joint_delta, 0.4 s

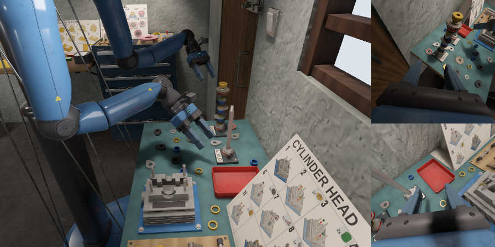R joints -44 -12 105 -48 -82 -102, 425 -114 134, 64 -41 -65, -54 -84 1, 57. L joints 37 2 103 52 -103 98, 464 288 198, 41 -65 -64, -85 -53 0, 58. Torso joints 836. Base. Camera 365 -721 589, -1 84 -54, 100 -1 -2

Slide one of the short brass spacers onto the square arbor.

R478505358471536657488 B500500500
